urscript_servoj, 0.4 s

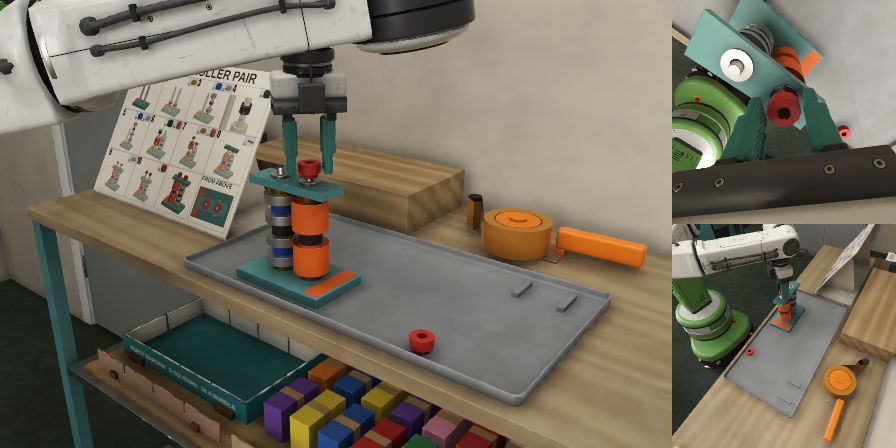R joints 42 101 -91 104 -80 87 1, 761 81 188, 0 0 -100, 86 -51 0, 38. Torso joints 404. Camera 248 -585 432, 60 71 -37, 76 -64 0
servoj([0.7414, 1.7580, -1.5832, 1.8081, -1.3915, 1.5194, 0.0227])
rq_move(152)
set_torso([0.404])

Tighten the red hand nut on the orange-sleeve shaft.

servoj([0.7423, 1.7085, -1.5392, 1.8105, -1.4301, 1.5672, -0.9535])
